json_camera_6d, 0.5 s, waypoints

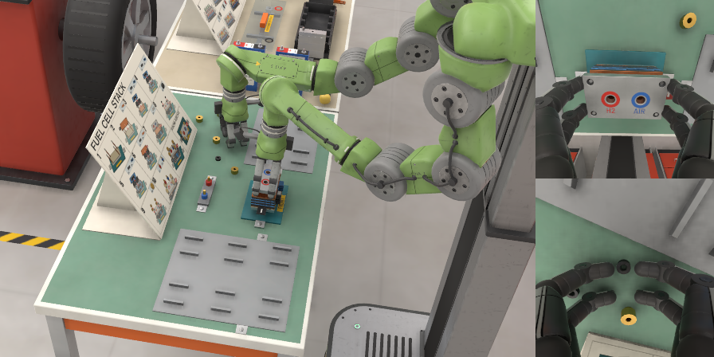R -95 -106 2039, -5 74 67, 27 66 -70, 20, tips 18 -18 130, 18 18 131, -18 18 130, -18 -18 131. L -2 -3 1800, -10 72 69, 15 -67 73, 91, tips 18 55 147, 18 -52 147, -18 -53 147, -18 54 147. Base. Camera 1296, 5 -74 -67
{"right": {"position": [-0.095, -0.106, 2.039], "rotation": [0.961, -0.151, 0.231, 0.273, 0.658, -0.702], "gripper": 0.020, "thumb": [0.018, -0.018, 0.130], "index": [0.018, 0.018, 0.131], "middle": [-0.018, 0.018, 0.130], "ring": [-0.018, -0.018, 0.131]}, "left": {"position": [-0.002, -0.003, 1.800], "rotation": [-0.983, -0.178, 0.040, 0.150, -0.670, 0.727], "gripper": 0.091, "thumb": [0.018, 0.055, 0.147], "index": [0.018, -0.052, 0.147], "middle": [-0.018, -0.053, 0.147], "ring": [-0.018, 0.054, 0.147]}, "base": [0.000, 0.000, 0.000]}

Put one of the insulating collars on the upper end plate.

{"right": {"position": [-0.094, -0.105, 2.041], "rotation": [0.961, -0.150, 0.233, 0.273, 0.658, -0.702], "gripper": 0.015, "thumb": [0.018, -0.016, 0.130], "index": [0.018, 0.015, 0.131], "middle": [-0.018, 0.009, 0.130], "ring": [-0.018, -0.008, 0.131]}, "left": {"position": [-0.002, 0.009, 1.810], "rotation": [-0.983, -0.178, 0.040, 0.150, -0.670, 0.727], "gripper": 0.078, "thumb": [0.018, 0.054, 0.147], "index": [0.018, -0.051, 0.147], "middle": [-0.018, -0.051, 0.147], "ring": [-0.018, 0.052, 0.146]}, "base": [0.000, 0.000, 0.000]}
